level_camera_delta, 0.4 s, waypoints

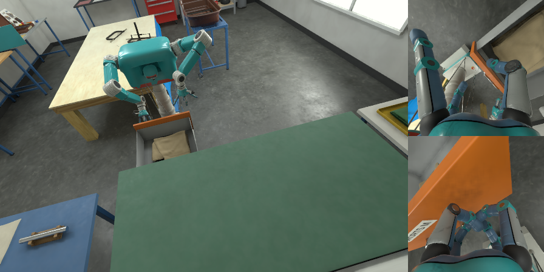R -619 1065 1081, 17 67 -72, -24 74 63, 0, tips 0 4 90, 5 0 101, 0 8 102, -5 0 101. L -254 889 1117, 0 100 0, 34 0 -94, 53, tips 0 34 123, 93 0 112, 0 -33 123, -92 0 112. Base. Camera 1190, -9 76 65, 99 12 0

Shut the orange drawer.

R504500482500500500503t500490518i504500417m500503416r496500417 Lt500500500i503500496m500500499r496500496
